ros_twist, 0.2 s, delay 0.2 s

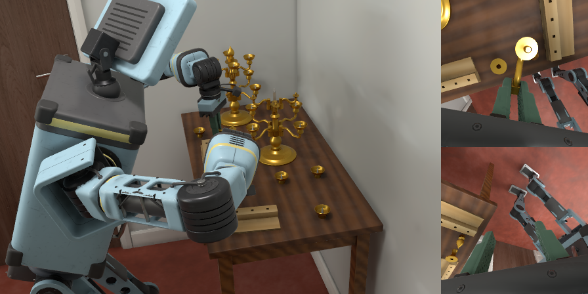R 333 -146 253, -25 20 -95, -72 -70 4, 60. L 391 257 256, 6 -4 -100, -52 -85 0, 11. Base. Camera 249 -1234 1055, 9 86 -50, 99 -14 -8

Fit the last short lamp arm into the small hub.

right_twist: {linear: {x: 0.000, y: 0.000, z: 0.000}, angular: {x: 0.00, y: 0.00, z: 0.00}}
right_gripper: {position: 0.060}
left_twist: {linear: {x: 0.124, y: 0.210, z: 0.093}, angular: {x: -0.03, y: -0.04, z: 1.39}}
left_gripper: {position: 0.000}
cmd_vel: {linear: {x: 0.000, y: 0.000}, angular: {z: 0.00}}
